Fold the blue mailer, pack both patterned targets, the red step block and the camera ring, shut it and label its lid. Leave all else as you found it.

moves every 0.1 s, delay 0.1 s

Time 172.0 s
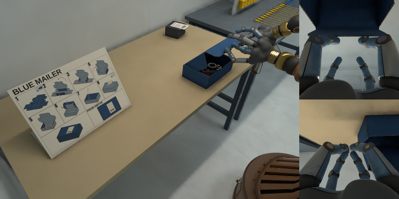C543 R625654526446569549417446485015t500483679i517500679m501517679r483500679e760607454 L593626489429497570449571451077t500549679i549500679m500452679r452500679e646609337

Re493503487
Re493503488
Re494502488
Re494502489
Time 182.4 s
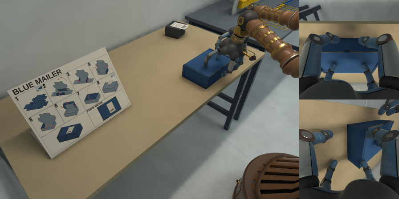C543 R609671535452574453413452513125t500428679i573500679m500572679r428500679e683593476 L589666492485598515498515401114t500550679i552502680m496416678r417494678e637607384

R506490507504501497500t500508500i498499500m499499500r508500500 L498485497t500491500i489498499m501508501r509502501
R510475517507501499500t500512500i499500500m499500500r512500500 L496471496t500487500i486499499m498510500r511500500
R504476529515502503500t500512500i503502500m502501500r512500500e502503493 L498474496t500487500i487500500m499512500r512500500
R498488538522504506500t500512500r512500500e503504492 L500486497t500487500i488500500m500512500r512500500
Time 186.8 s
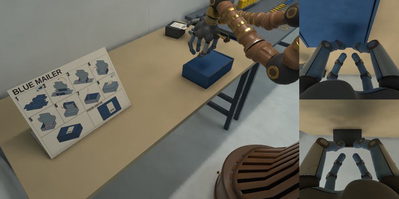C543 R565665614426547548433438459040t500470679i530500679m500530679r470500679e660596491 L559651506485598514500514401030t500525679i524500679m500475678r475500679e608607402

hold
hold
hold
R502500502
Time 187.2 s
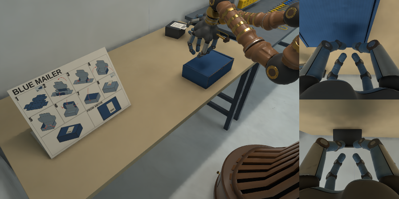C543 R565665614426547548433438459040t500470679i530500679m500530679r470500679e660596491 L558651506485598514500514401030t500525679i524500679m500475678r475500679e608607402

R503500505500499500500
R502499504
hold
hold
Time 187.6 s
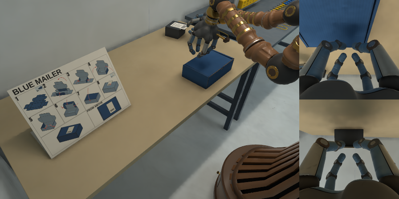C543 R565666616426547548434438458040t500470679i530500679m500530679r470500679e659595493 L558651506485598514500514401030t500525679i524500679m500475678r475500679e608607402

hold
hold
R493502503502500503500
R485504508503500505500
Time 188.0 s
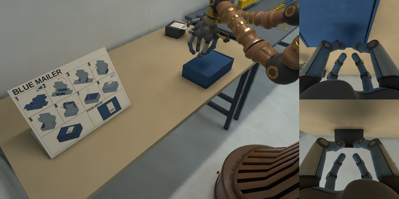C543 R566665616426547548434438459040t500470679i530500679m500530679r470500679e659595493 L558651506485598514500514401030t500525679i524500679m500475678r475500679e608607402

R483503511503500506500
R485502509503500505500
R492500505502500503500
R498498500501500501500
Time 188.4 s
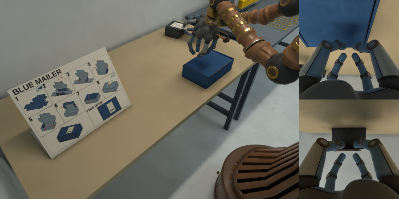C543 R559668621422538550439434455040t500470679i530500679m500530679r470500679e655587505 L558651506485598514500514401030t500525679i524500679m500475678r475500679e608607402

hold
hold
hold
hold
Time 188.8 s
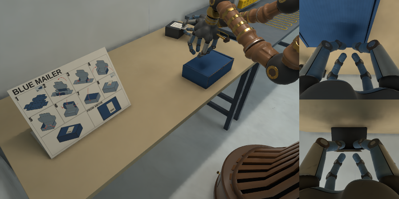C543 R558668621422537550440434455040t500470679i530500679m500530679r470500679e655586507 L559651506485598514500514401030t500525679i524500679m500475678r475500679e608607402

R500497498
hold
R501497498
hold
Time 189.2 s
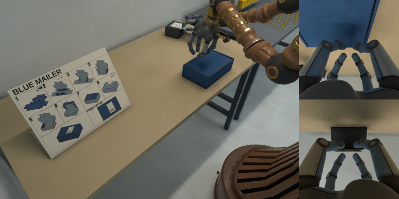C543 R558667621422537550440434455040t500470679i530500679m500530679r470500679e655586506 L558651506485598514500514401030t500525679i524500679m500475678r475500679e608607402

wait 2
Rt500504500i495500500m500496500r504500500
hold
Rt500504500i495500500m500495500r505500500
Rt500504500i494500500m500495500r505500500
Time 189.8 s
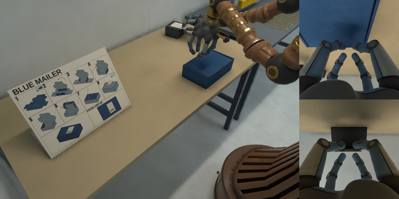C543 R558667621422537550440434455034t500473679i527500679m500527679r473500679e655586507 L558651506485598514500514401030t500525679i524500679m500475678r475500679e608607402

Rt500504500i495500500m500495500r505500500
Rt500504500i494500500m500495500r505500500
Rt500504500i494500500m500495500r505500500
Rt500504500i494500500m500495500r505500500
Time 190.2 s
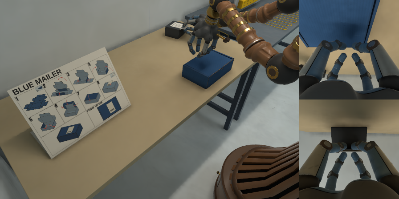C543 R558667621422537550440434455024t500478679i521500679m500522679r478500679e655586507 L558651506485598514500514401030t500525679i524500679m500475678r475500679e608607402

Rt500505500i494500499m500495500r505500500
Rt500505500i494500499m500495500r505500500
Rt500505500i494500500m500494500r506500500
Rt500505500i495500500m500494500r506500500
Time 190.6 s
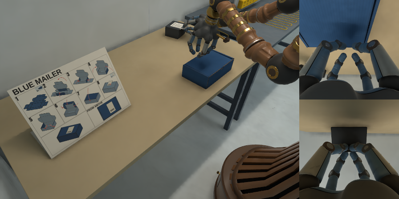C543 R558667621422537550440434455013t500484679i514500679m500516679r484500679e655586507 L558651506485598514500514401030t500525679i524500679m500475678r475500679e608607402

Rt500505500i499500499m500494499r501500499
Rt500504497i491500495m500492495r508500495
Rt500512491i478500486m501479486r521500486
Rt500517488i471500480m501472480r528500481
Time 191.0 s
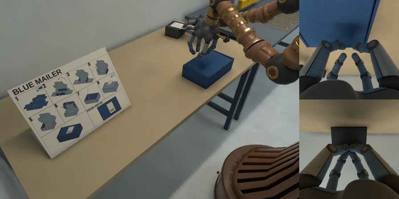C543 R558667621422537550440434455006t500487679i512500679m499513680r487500679e655586506 L559651506485598514500514401030t500525679i524500679m500475678r475500679e608607402

Rt500518488i470500479m502470479r530499480
Rt500520487i467500476m502468476r532499477
Rt500521485i465500472m502465473r535499473
hold
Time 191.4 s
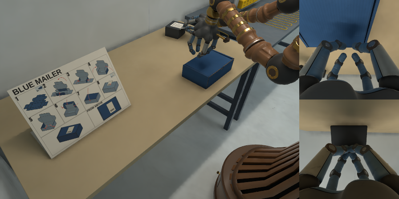C543 R557666621422537550440434454002t500490677i509500678m499511678r489501678e655586507 L558651506485598514500514401030t500525679i524500679m500475678r475500679e608607402

hold
R503488497
R504474496
R505466495m501466474
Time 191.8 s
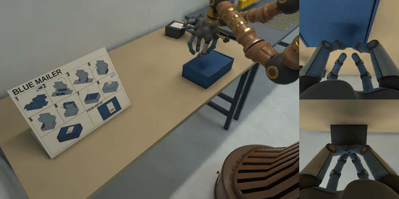C543 R557665621422537550440434455001t500490676i509500678m500511678r490501678e655587505 L558651506485598514500514401030t500525679i524500679m500475678r475500679e608607402

R503464495i465499473
R503467490 L500499498500503500500
R504471482500501500500m501467474r534500474 L498500498499507500500
R506478468500502500500e513518464 L496500498498512500500
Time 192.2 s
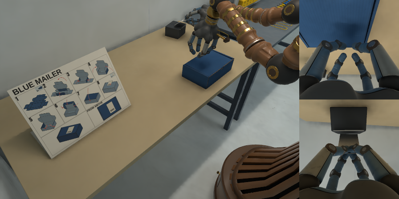C543 R559651619422538550439434455000t500490676i509500678m500510678r490500678e658594493 L559650506486598514498514401030t500525679i524500679m500475678r475500679e608607402

R508485457500502500500 L496500497498516500500
R509490450500502500500 L495500496498518500500
R509492449500503500500 L495500495497519500500
R508495450m502467475r534501474 L496500496497519500500
